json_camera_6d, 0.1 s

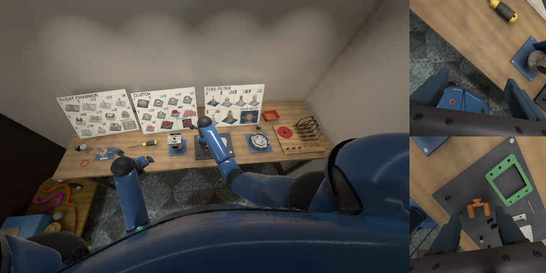R 2 49 892, 1 53 85, 32 -81 50, 58. L -325 156 719, -11 20 97, 80 -56 21, 94. Base. Camera 864, 0 -54 -84
{"right": {"position": [0.002, 0.049, 0.892], "rotation": [-0.948, -0.264, 0.177, 0.317, -0.809, 0.495], "gripper": 0.058}, "left": {"position": [-0.325, 0.156, 0.719], "rotation": [-0.585, -0.805, 0.099, 0.803, -0.558, 0.209], "gripper": 0.094}, "base": [0.000, 0.000, 0.000]}

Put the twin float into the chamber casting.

{"right": {"position": [0.011, 0.060, 0.907], "rotation": [-0.936, -0.278, 0.215, 0.350, -0.789, 0.505], "gripper": 0.058}, "left": {"position": [-0.325, 0.156, 0.719], "rotation": [-0.585, -0.805, 0.099, 0.803, -0.558, 0.209], "gripper": 0.094}, "base": [0.000, 0.000, 0.000]}
